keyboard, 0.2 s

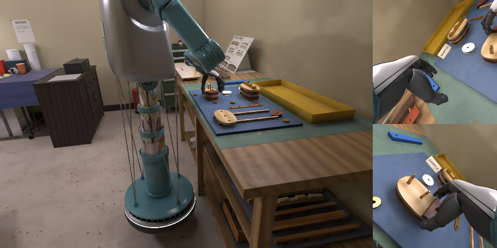R 119 343 1171, 0 100 -2, 96 0 30, 79, tips 15 1 124, 22 93 126, 4 97 126. L 124 265 1445, 0 100 -1, -98 0 18, 64, tips 15 -7 125, 21 -86 126, 4 -86 125. Base. Camera 1266, -2 41 91, 100 5 0

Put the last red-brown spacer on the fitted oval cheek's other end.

R> r11 x1 middle 0 -1 0
